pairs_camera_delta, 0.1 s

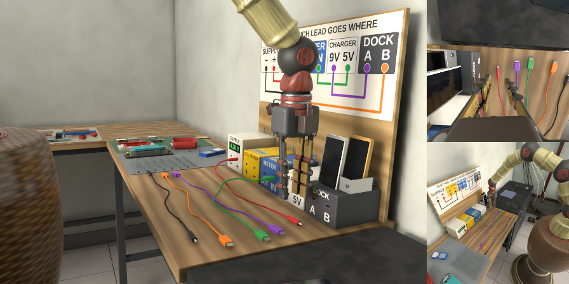R 172 100 763, 0 98 20, -88 10 -46, 34. Base. Camera 328, 0 -98 -20

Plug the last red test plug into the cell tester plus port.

position x=+1 y=+25 z=+5 rotation rx=+0.0 ry=+0.0 rz=-0.1 | base forward=+0 left=+0 turn_left=+0.0
